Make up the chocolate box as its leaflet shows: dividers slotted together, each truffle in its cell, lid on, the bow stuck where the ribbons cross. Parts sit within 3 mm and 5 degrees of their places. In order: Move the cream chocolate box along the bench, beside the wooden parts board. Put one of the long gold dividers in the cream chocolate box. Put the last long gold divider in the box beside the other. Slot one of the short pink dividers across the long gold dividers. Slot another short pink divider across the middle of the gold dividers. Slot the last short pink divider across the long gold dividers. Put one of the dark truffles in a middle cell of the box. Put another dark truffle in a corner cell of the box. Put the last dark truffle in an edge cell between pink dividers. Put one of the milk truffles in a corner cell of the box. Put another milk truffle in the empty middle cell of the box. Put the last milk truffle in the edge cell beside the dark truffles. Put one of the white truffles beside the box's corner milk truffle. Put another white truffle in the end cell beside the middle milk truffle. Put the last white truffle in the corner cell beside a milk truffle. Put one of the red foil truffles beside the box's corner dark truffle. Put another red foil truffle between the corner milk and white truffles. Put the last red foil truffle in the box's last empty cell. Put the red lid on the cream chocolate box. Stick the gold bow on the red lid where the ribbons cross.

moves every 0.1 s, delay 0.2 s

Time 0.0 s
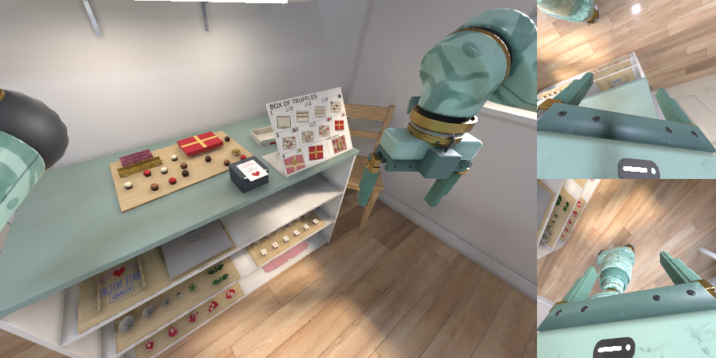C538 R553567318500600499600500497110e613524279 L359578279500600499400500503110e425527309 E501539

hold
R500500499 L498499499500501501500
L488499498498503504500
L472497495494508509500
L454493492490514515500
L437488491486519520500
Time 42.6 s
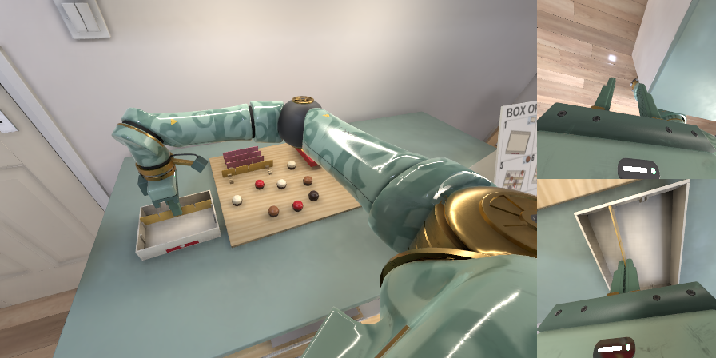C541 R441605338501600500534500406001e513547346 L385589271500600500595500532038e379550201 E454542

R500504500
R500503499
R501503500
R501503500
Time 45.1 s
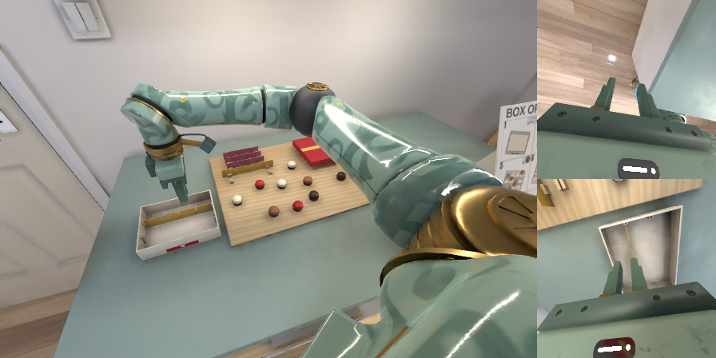C541 R450594347500600500533500406016e522540349 L385589271500600500595500532038e379550201 E454542

R538499541
R538500542
R538500542500501500500
R536500540
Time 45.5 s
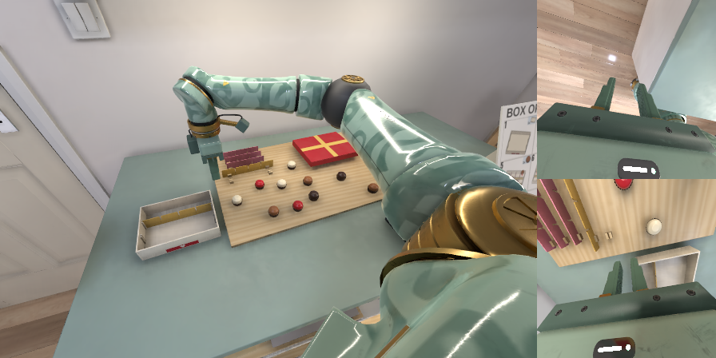C541 R467594366500600500533500406016e538539351 L385589271500600500595500532038e379550201 E454542

R531501534
R524503527
R515505517
R508506508
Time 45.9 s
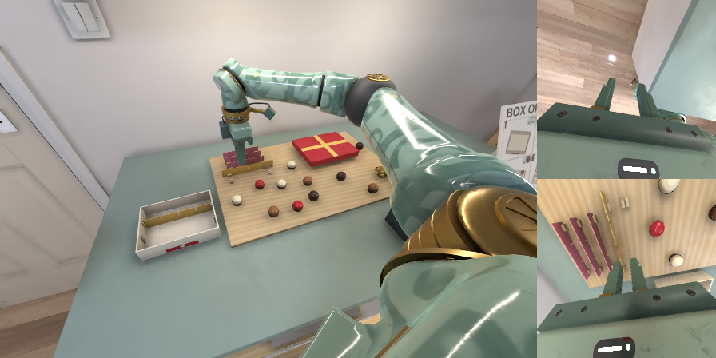C541 R481595381500600499533499405016e547539351 L385589271500600500595500532038e379550201 E454542

R504503503
R501500500
hold
hold
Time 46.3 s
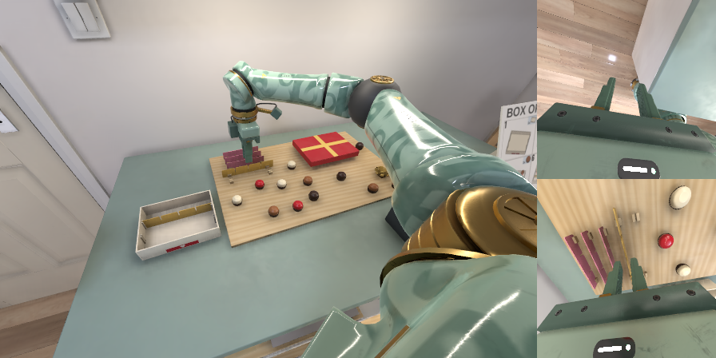C541 R483597383500600500533499405016e548539351 L385589271500600500595500532038e379550201 E454542

hold
R500506500
R500512500501500501500
R500517499
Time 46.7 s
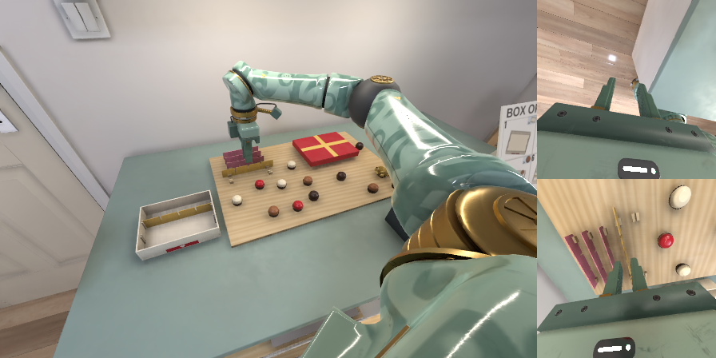C541 R483597383500600500533500405016e548540351 L385589271500600500595500532038e379550201 E454542

R500517499
R500513500
R501509500
hold
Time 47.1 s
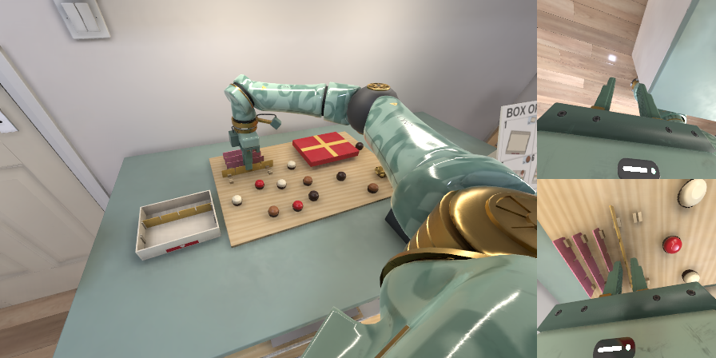C541 R483605383500600500533500405016e548543351 L385589271500600500595500532038e379550201 E454542

hold
R500499500
hold
R500499499500500500484
R500499499
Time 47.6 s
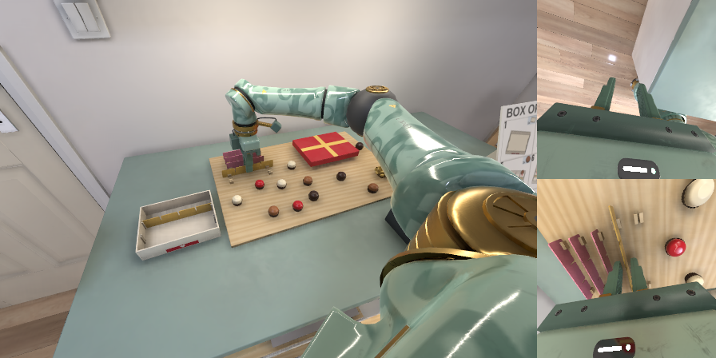C541 R483606383500600500533501405016e548544351 L385589271500600500595500532038e379550201 E454542

hold
hold
R500498500
R501490500
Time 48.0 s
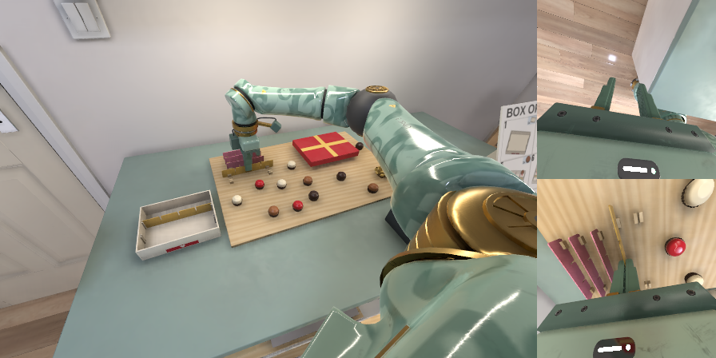C541 R483606383500600500533501405001e548544351 L385589271500600500595500532038e379550201 E454542

R500481498
R494472490
R487469479
R479476466
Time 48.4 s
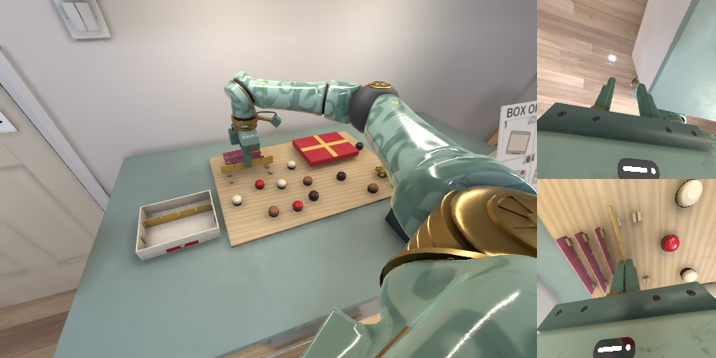C541 R481598381499600501533501405001e548540351 L385589271500600500595500532038e379550201 E454542

R472486456
R468494452
R468498451
R468500450499499499500
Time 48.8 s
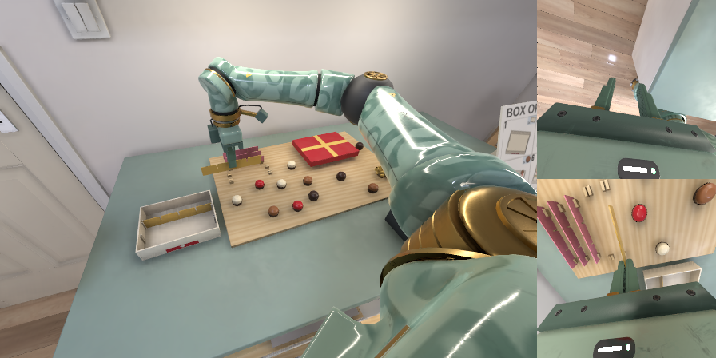C541 R469591364499600501533501405001e541538351 L385589271500600500595500532038e379550201 E454542

R468500450
R467501450
R469503453e464509492
R474508460
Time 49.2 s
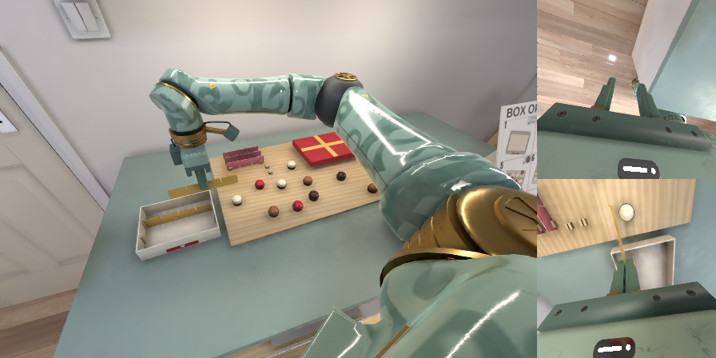C541 R454591342500600501533500406001e526538350 L385589271500600500595500532038e379550201 E454542

R480512469
R489513482
R495511493
R499506498
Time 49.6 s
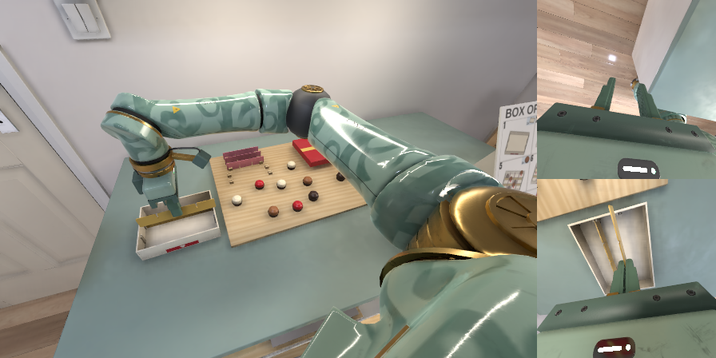C541 R445596329500600500533500406001e515543347 L385589271500600500595500532038e379550201 E454542

hold
hold
hold
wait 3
R501500500
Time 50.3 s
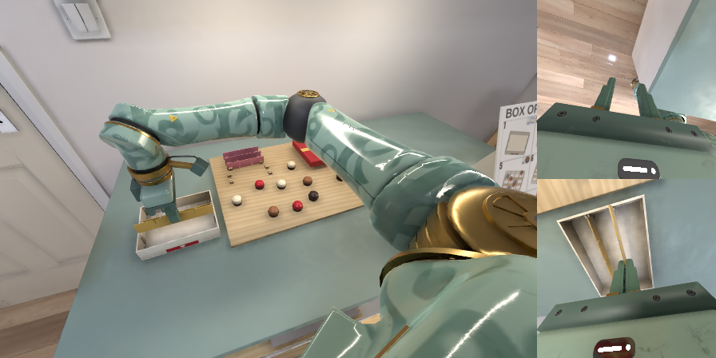C541 R445598328500600500533500406001e515544347 L385589271500600500595500532038e379550201 E454542

R500501499500499500500
R500501499
R500501500
R501501500
R501502499
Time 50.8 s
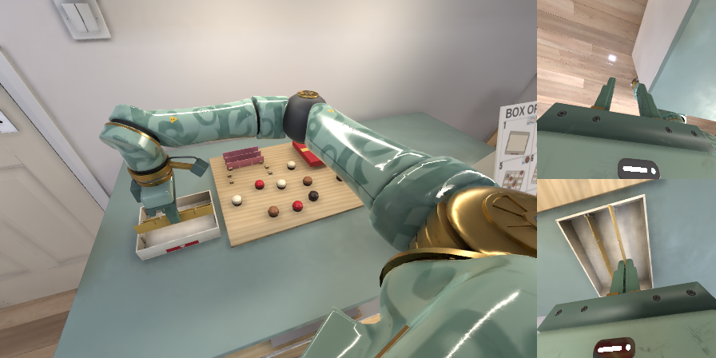C541 R445599329500600500534500406001e515544347 L385589271500600500595500532038e379550201 E454542

R500503499
R500503500
R501503500
R501503500
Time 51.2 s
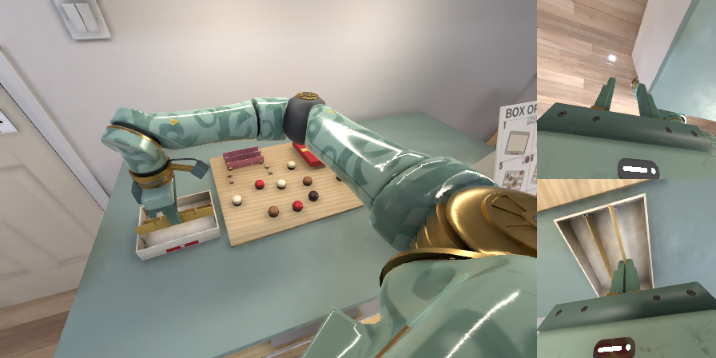C541 R444600328500600500534500406001e515545346 L385589271500600500595500532038e379550201 E454542

R501504499
R500505499
R500505500
R500505500
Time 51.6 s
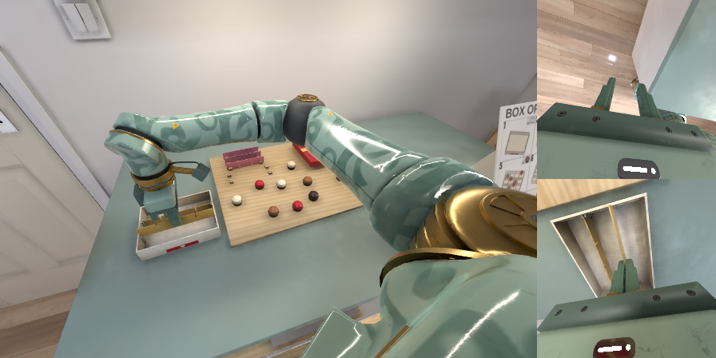C541 R445602328500600500534500406001e515546346 L385589271500600500595500532038e379550201 E454542

R501505500
R501504500
R500505500
R500505499
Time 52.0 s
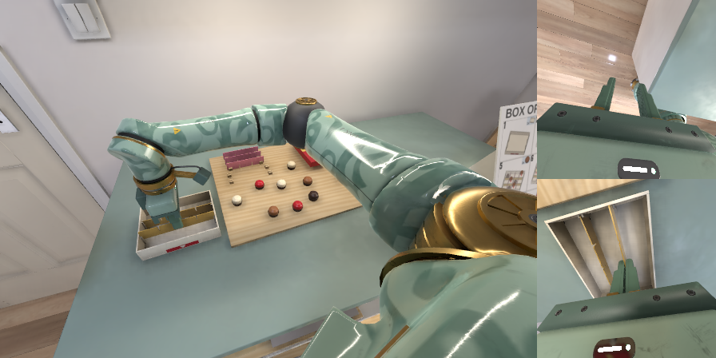C541 R445604328500600500534500406001e515548346 L385589271500600500595500532038e379550201 E454542

R500505499
R500504500
R501503500
R501502499
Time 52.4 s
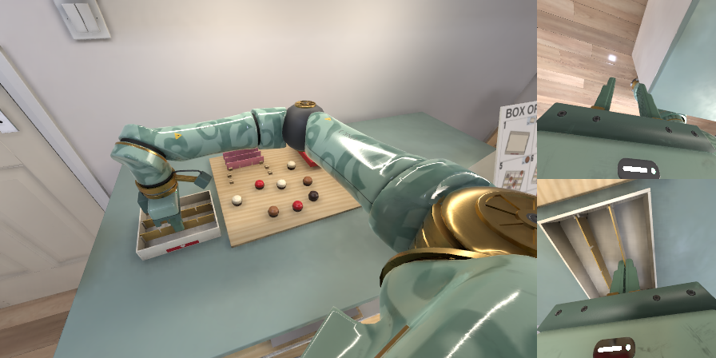C541 R445607328500600500534500406001e515549346 L385589271500600500595500532038e379550201 E454542

R500502499
R500503500
hold
hold
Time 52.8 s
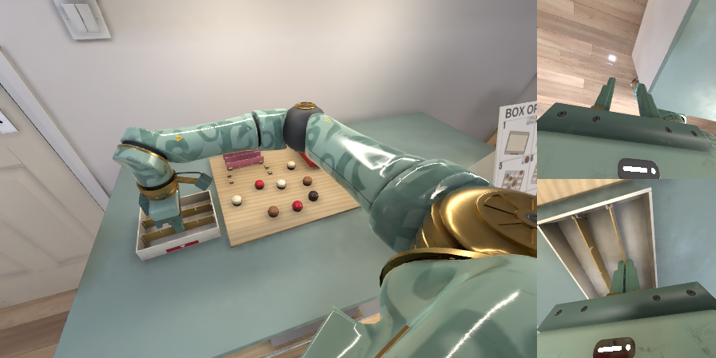C541 R444608329499600500534500406001e515550346 L385589271500600500595500532038e379550201 E454542

R500500500500500500500
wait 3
R500500500500500500515
hold
hold
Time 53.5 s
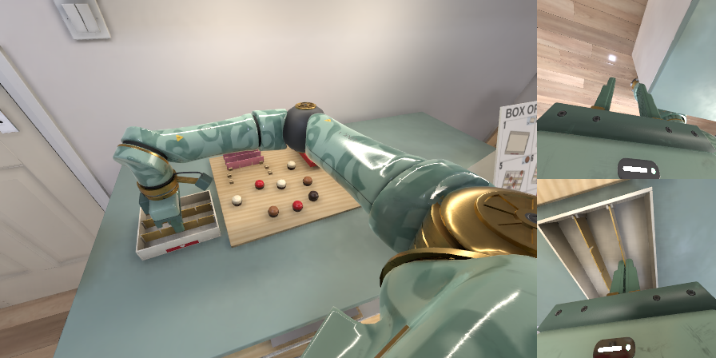C541 R444608329499600500534500406002e515550346 L385589271500600500595500532038e379550201 E454542

R501499499
R501496499
R501487499500500499500
R502479502
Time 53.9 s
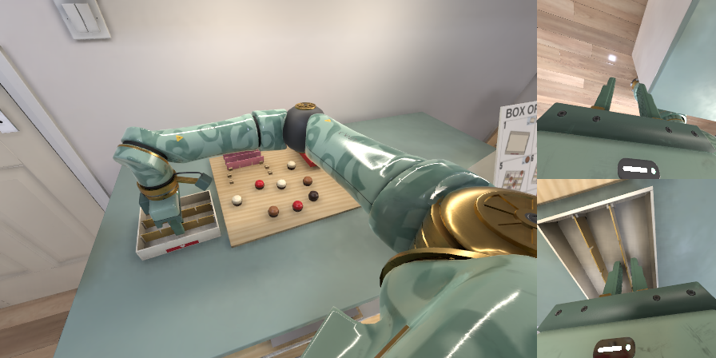C541 R444608328499600500534500406016e515549346 L385589271500600500595500532038e379550201 E454542

R505473508
R512473519
R521482536
R528490549
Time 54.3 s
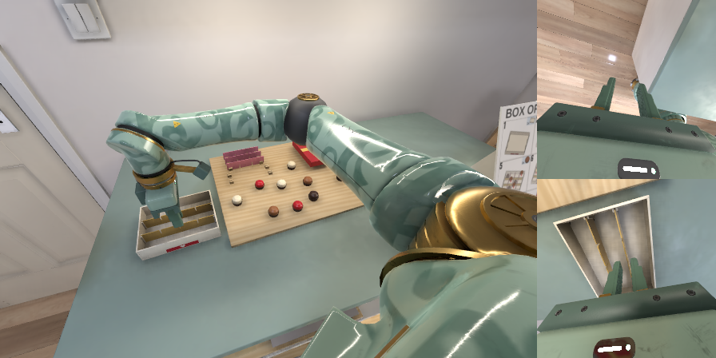C541 R446598331500600500534500406016e518543348 L385589271500600500595500532038e379550201 E454542

R530495555500501500500
R530498555
R530499554
R531500555
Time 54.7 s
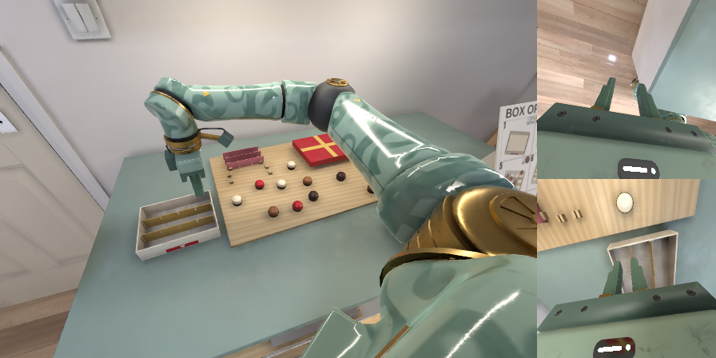C541 R458594353500600499534499406016e532540351 L385589271500600500595500532038e379550201 E454542

R531500556501501500500
R529500552
R525501545
R519503534
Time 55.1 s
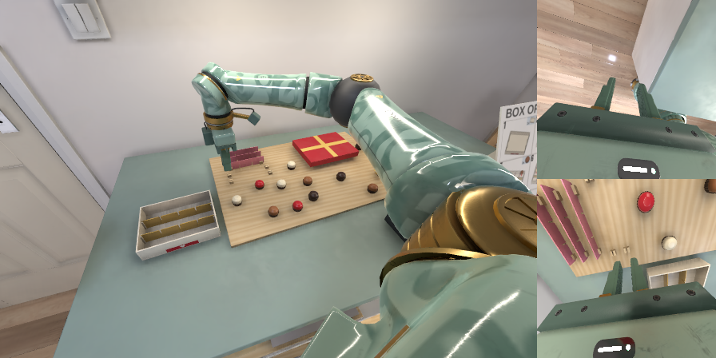C541 R472594377500600499533499406016e540538351 L385589271500600500595500532038e379550201 E454542

R511505521
R506506511
hold
hold
